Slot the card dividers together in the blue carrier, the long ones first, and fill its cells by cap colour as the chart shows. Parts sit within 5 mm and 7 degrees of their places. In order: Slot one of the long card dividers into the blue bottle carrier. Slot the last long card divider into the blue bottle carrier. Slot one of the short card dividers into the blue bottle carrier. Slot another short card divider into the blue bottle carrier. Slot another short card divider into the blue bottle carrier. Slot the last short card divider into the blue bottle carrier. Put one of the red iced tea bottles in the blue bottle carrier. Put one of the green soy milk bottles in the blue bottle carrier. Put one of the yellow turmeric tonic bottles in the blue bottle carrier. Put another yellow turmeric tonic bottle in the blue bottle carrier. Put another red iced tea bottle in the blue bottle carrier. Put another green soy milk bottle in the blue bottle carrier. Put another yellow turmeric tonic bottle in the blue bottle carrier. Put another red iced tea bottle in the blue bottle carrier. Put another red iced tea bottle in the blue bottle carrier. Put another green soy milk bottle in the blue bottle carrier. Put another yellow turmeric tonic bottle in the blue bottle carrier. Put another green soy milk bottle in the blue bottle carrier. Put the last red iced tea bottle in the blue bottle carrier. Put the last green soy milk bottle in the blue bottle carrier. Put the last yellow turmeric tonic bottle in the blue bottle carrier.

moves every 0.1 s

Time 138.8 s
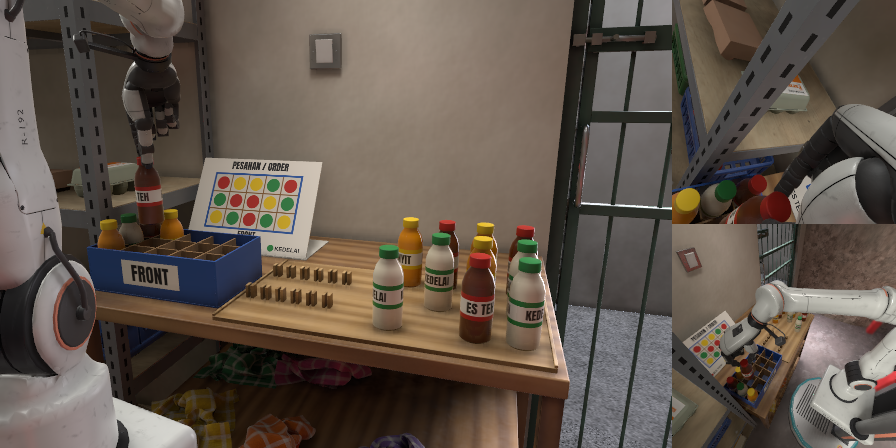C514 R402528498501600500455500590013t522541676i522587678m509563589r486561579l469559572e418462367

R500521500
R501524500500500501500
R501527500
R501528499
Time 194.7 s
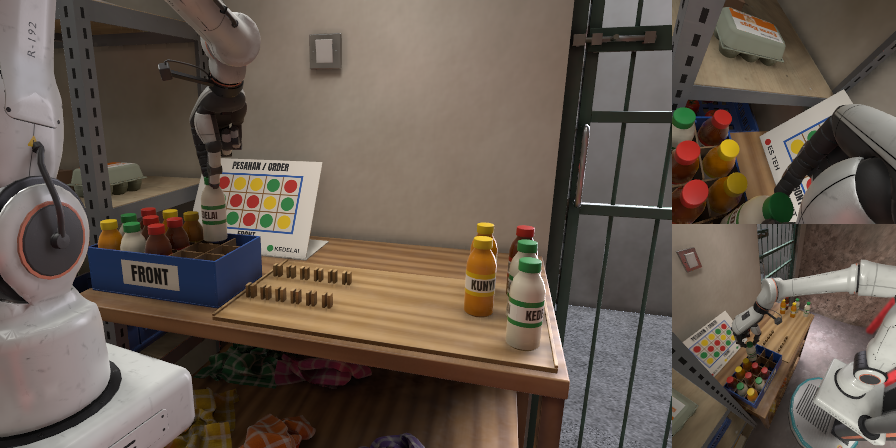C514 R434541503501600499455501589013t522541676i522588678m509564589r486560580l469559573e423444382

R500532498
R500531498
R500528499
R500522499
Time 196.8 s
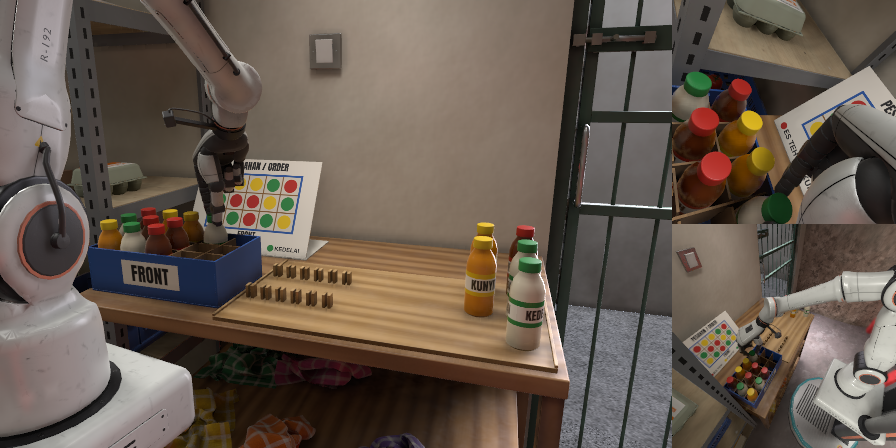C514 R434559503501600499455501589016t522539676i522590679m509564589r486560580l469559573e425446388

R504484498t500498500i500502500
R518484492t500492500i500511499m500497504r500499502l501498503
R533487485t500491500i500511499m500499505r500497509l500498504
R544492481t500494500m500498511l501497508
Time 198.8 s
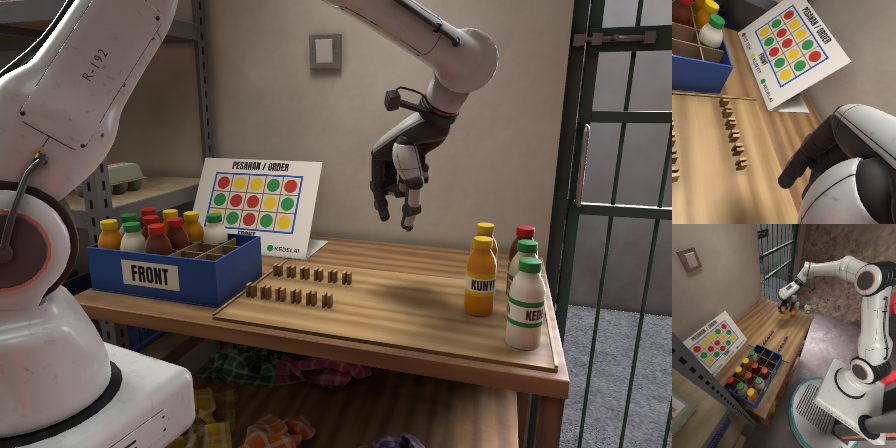C514 R528551464500600500455500589030t522530676i522603678m509561605r486557594l470556585e459456388

R547499481
R547499480
R547499480
R545499481
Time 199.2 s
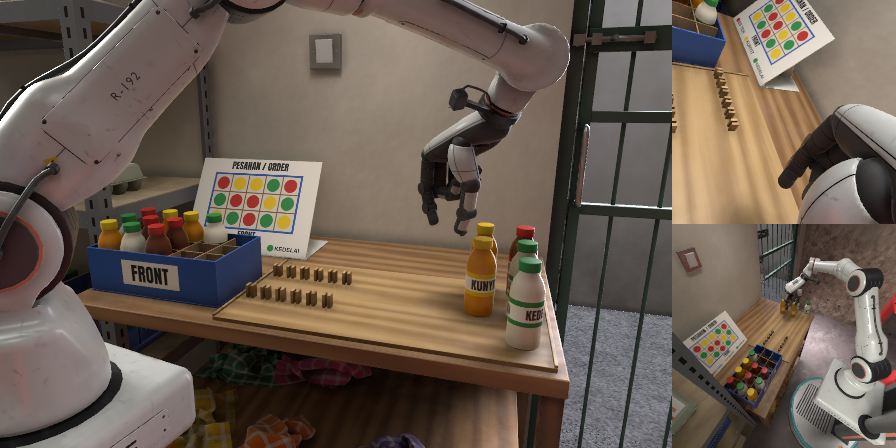C514 R549551456500600500455500589030t522530676i522603678m509561605r486557594l470556585e473466389

R542499483
R532499487
R519499491
R507499496
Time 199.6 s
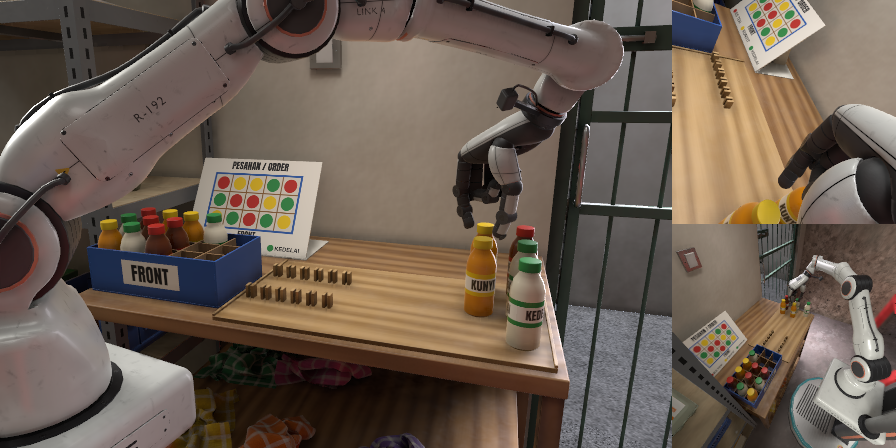C514 R561551450500600500455500589030t522530676i522603678m509561605r486557594l470556585e484477388

R501499499
R499499500500500500500
hold
hold
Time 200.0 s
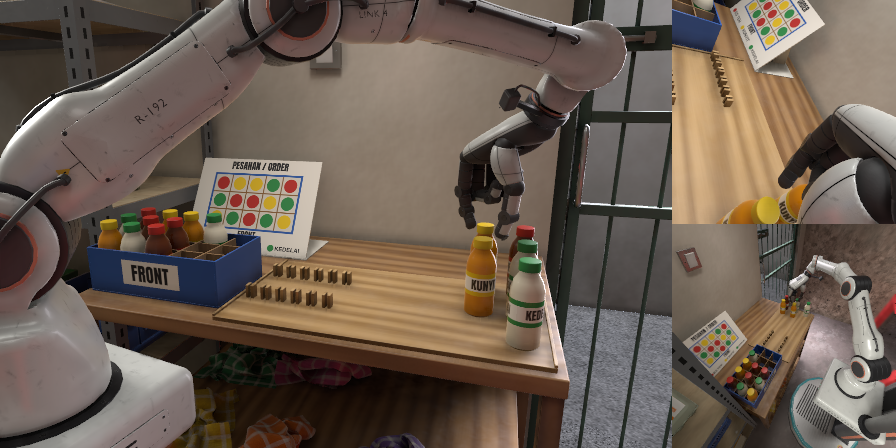C514 R562551450500600500455500589030t522530676i522603678m509561605r486557594l470556585e484477388

hold
hold
R497498501
hold
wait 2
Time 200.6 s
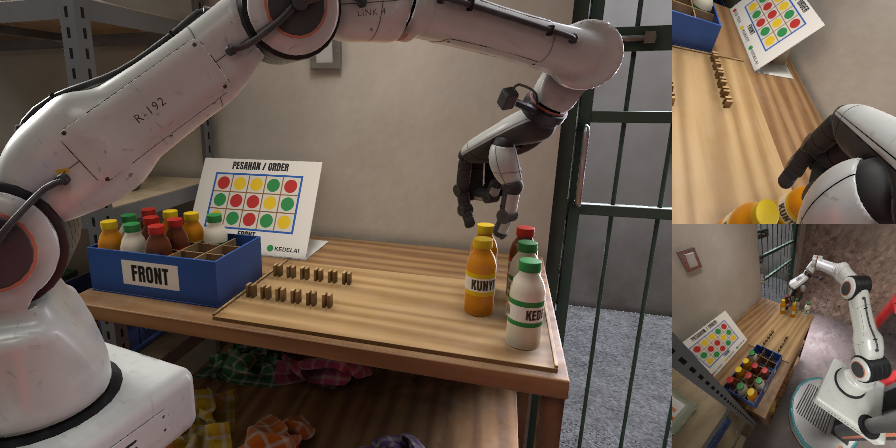C514 R561551451500600500455500589030t522530676i522603678m509561605r486557594l470556585e484477388

R499506499t500502500i500499500
R499513499t500505500i500497500
R499516499
R498513500t500504500i500496500
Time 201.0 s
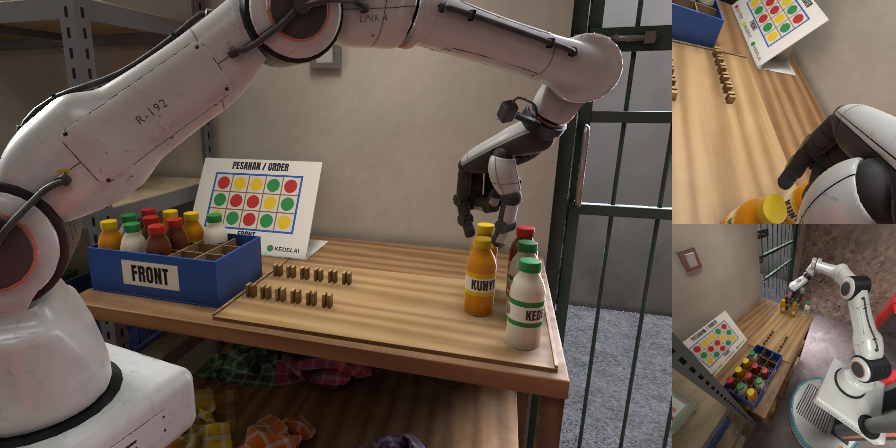C514 R561556450499600499455500589025t522534676i522601678m509561605r486557594l470556585e485478388

R498508500t499503500i499497500
Rt499503500i499496500
Rt500503500
R499498499t500504500i500496500
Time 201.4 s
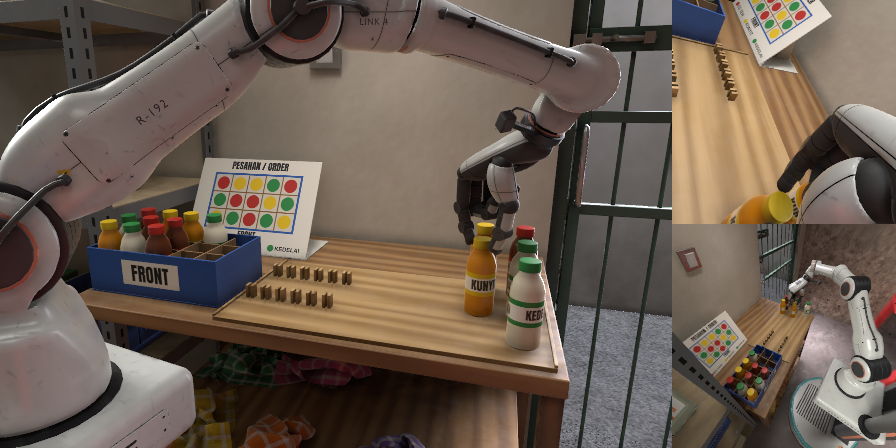C514 R561558451500600500455500589019t521538676i521597678m509561605r486557594l470556585e485478389

Ri500496500
Rt500504500i500495500
Rt500504500i500495500
Rt500504500i500495500
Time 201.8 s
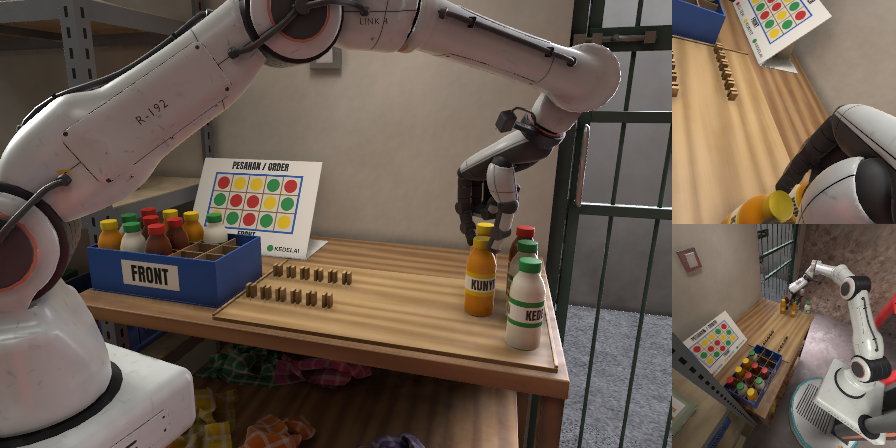C514 R561558450500600500455500589013t521542677i522593678m509561605r486557594l470556585e485478388

Rt500499500i500498500
Rt501507498i501492498m500500498r500500498l500500498
R499500500t502516495i502484495m500500495r500500496l500500496
Rt502523493i503479493r500500496l501500496
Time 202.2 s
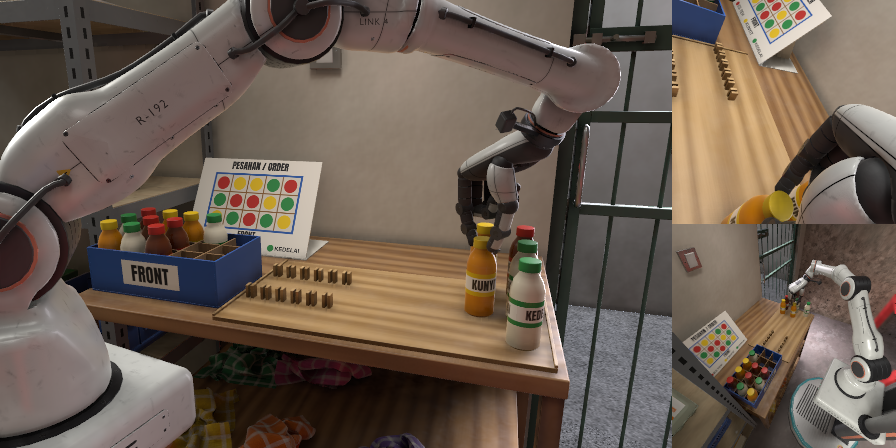C514 R561558450500600500455500589012t521543676i522590678m509562603r486557592l470556583e485478389

Rm500500495r500500496l501501496
R497496500m500500496r500500496l501501496
R495489500m500500496r500500496
R485484503m500500496r500501496l500501497
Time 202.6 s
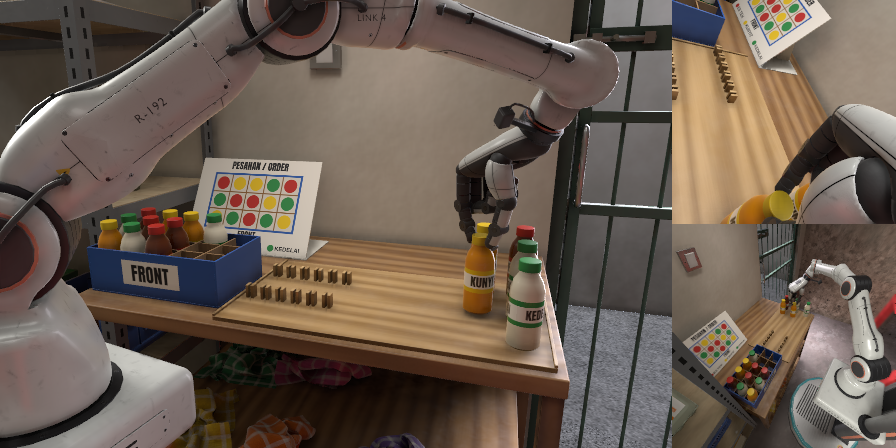C514 R561557451500600500455500589011t521544676i522590678m509562597r486557586l470557578e484477388

R469483508m500500496r500501496l500501497
R456484512m500500496r500501496l500501497
R450484514m500500496r499501496l500501497
R450486513500500500500
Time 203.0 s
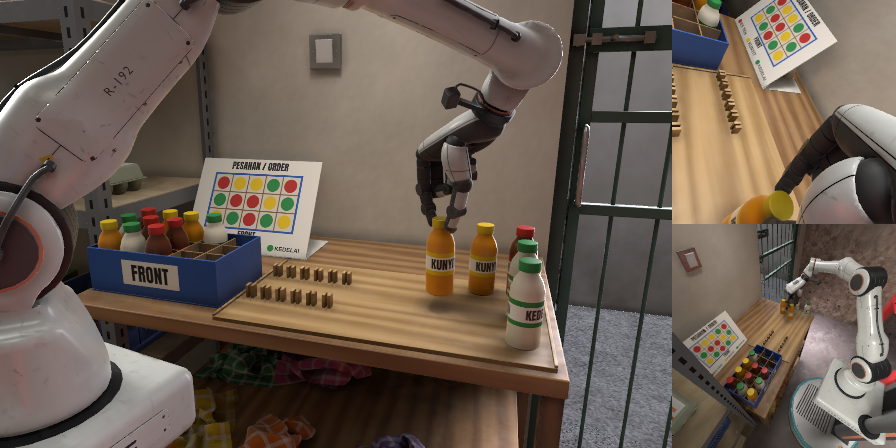C514 R542550456501600500455501589011t521544676i522590678m509562591r486558581l469559574e471464388

R450488513t503521494m500501497r499502498l500501498
R450488513
R449487513
R449487513
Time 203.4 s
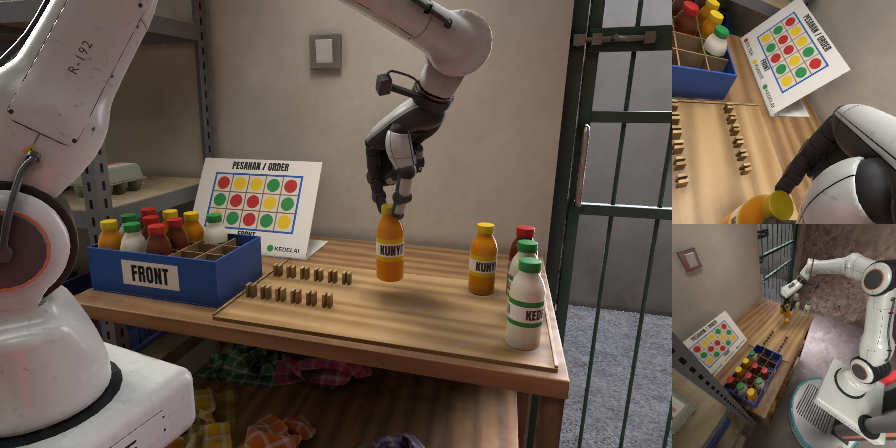C514 R522546462501600499455501590011t521544676i522590678m509563589r486560580l469559572e455453385

R451487513
R452488513
R450487513
R450487513
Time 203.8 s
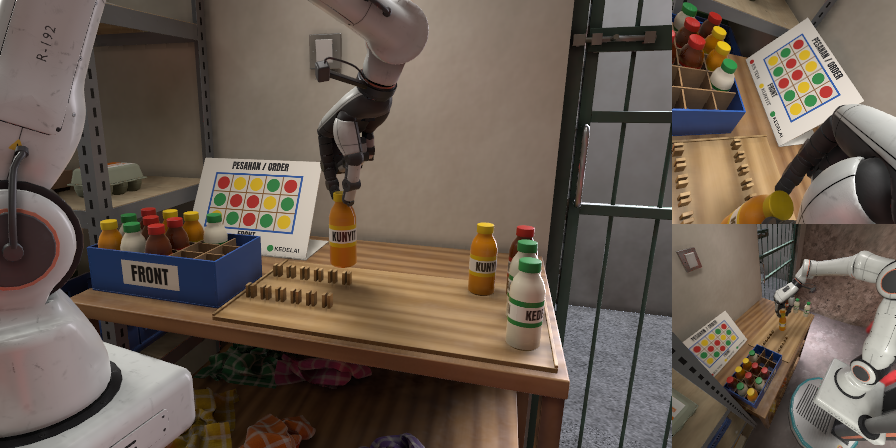C514 R501541468501600499455501590011t521544676i522590678m509563589r486560580l469559572e441447381

R450487513
R451488513
R452488513
R451488513
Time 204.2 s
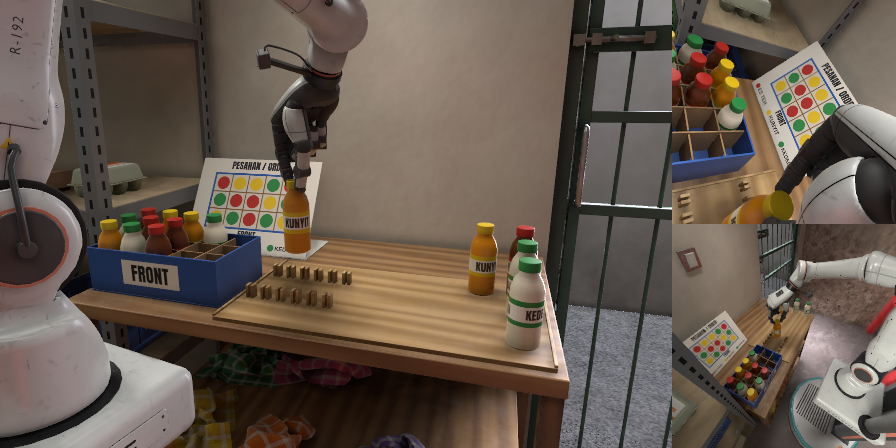C514 R477536475501600499455501590011t521544676i522590678m509563589r486560580l469559572e429444376

R452488512
R451487513
R451487513
R451488513
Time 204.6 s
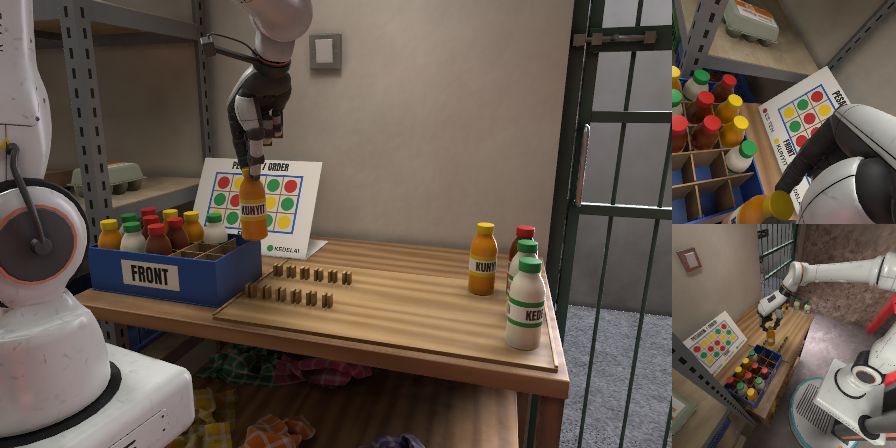C514 R455531481501600499455501590011t521544676i522590678m509563589r486560580l469559572e422442370

R451488513
R453489513501500500500
R454491512
R461494510
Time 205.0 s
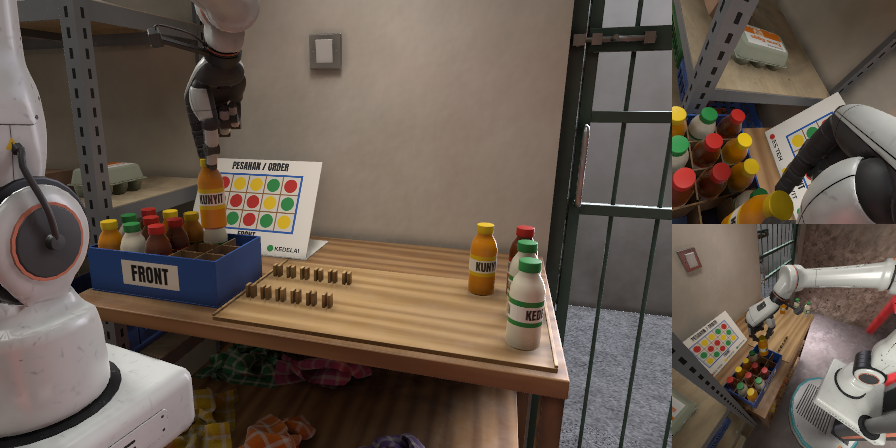C514 R435527488502600499455502590011t521544676i522590678m509563589r486560580l469559572e418442365

R474498506
R487500503
hold
hold
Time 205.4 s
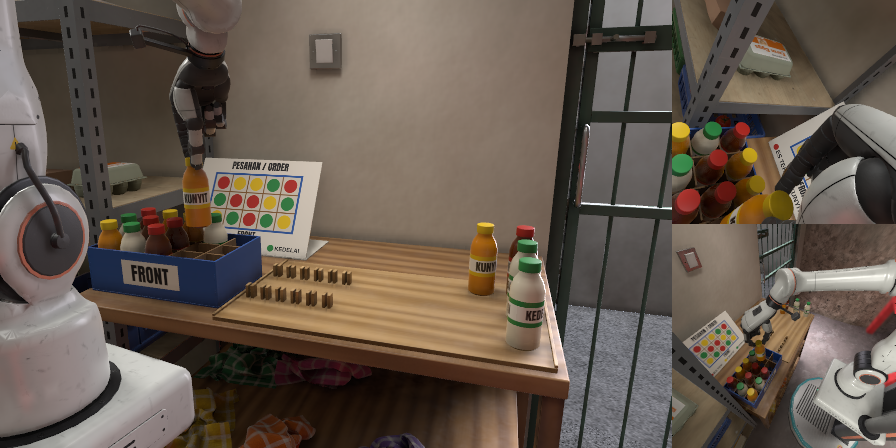C514 R429527489501600499456501590011t521544676i522590678m509563589r486560580l469559572e418442365

R501499499
hold
hold
R501498499t504522494m500501500r500502499
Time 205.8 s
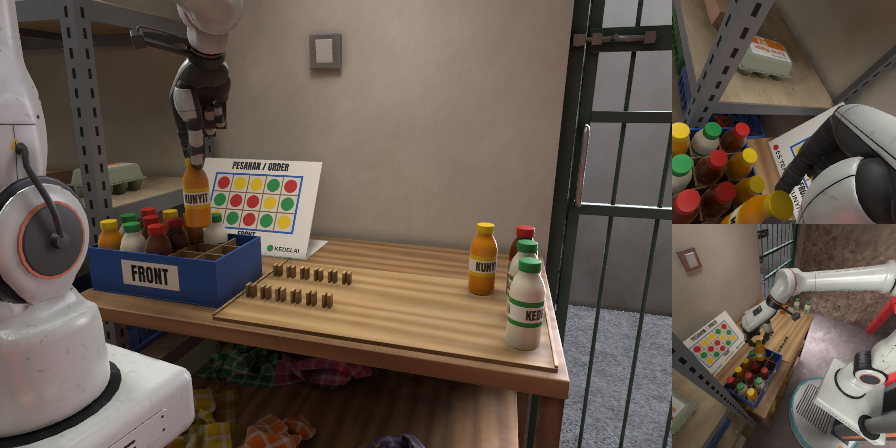C514 R429527489501600500455501590011t521544676i522590678m509563589r486560580l469559572e418442365

R502499498
hold
hold
hold
R501505499
